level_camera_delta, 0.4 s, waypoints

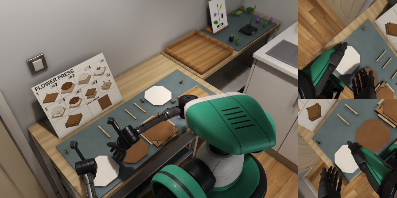R -206 1057 664, -72 57 -41, 18 72 67, 29, tips 55 104 74, 27 143 97, 5 153 102, -17 142 101, -40 121 88. L -221 1061 654, 45 57 68, 68 -72 15, 30, tips 56 -104 74, 27 -143 97, 5 -153 102, -18 -145 98, -39 -121 88. Base. Camera 1173, 0 71 70, 100 0 0

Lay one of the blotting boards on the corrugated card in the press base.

R501504502500500500500t500500500i500500500m500500500r499503496l500502497 L500504500500500500499t500500500i500500500m500500500r500500500l499498497 B500500500
